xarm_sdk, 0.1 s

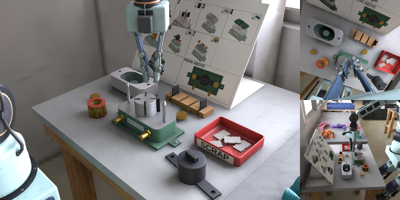R 463 34 129, -1 -1 -100, 60 -80 1, 14. Camera -55 -538 513, 57 64 -51, 73 -68 -5
arm.set_servo_cartesian([462.8, 34.3, 129.4, 179.7, 0.6, 37.0])
arm.set_gripper_position(86)

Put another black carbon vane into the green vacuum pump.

arm.set_servo_cartesian([516.6, 39.2, 126.1, 179.6, 0.4, 20.0])
arm.set_gripper_position(105)
